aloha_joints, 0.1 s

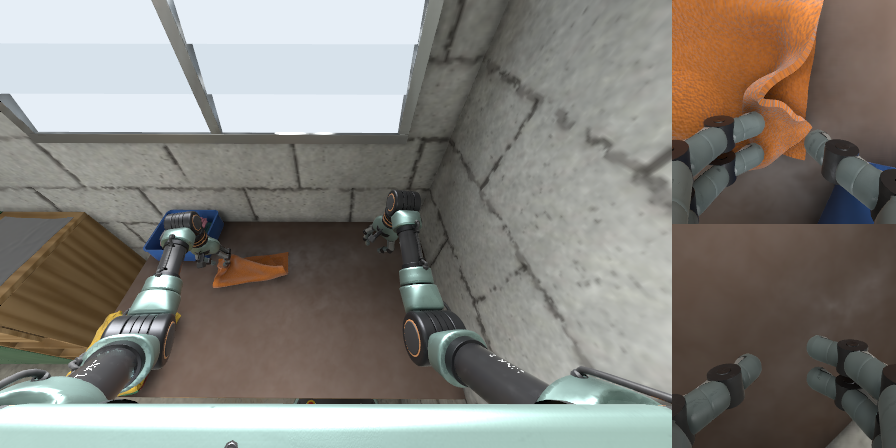R joints 27 -8 79 2 -99 -41, 578 -136 117, 10 17 -98, 70 69 19, 29, tips 0 -24 146, 12 23 147, -12 23 147. L joints 26 23 62 21 -86 -91, 553 433 45, 7 0 -100, -17 98 -1, 26, tips 0 22 146, 12 -21 147, -12 -21 146. Torso joints 851. Base. Head 0 50. Camera 132 1 768, 64 0 -77, 0 -100 0
[0.453, 0.404, 1.084, 0.373, -1.501, -1.581, 0.21, 0.000, 0.022, 0.146, 0.012, -0.021, 0.147, -0.012, -0.021, 0.146, 0.467, -0.147, 1.378, 0.036, -1.734, -0.721, 0.23, 0.000, -0.024, 0.146, 0.012, 0.023, 0.147, -0.012, 0.023, 0.147, 0.851, 0.000, 0.000, 0.000, 0.001, 0.874]

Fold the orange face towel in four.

[0.453, 0.404, 1.086, 0.373, -1.503, -1.580, 0.20, 0.000, 0.023, 0.146, 0.012, -0.022, 0.147, -0.012, -0.021, 0.147, 0.467, -0.147, 1.378, 0.036, -1.734, -0.721, 0.23, 0.000, -0.024, 0.146, 0.012, 0.023, 0.147, -0.012, 0.023, 0.146, 0.851, 0.000, 0.000, 0.000, 0.001, 0.872]
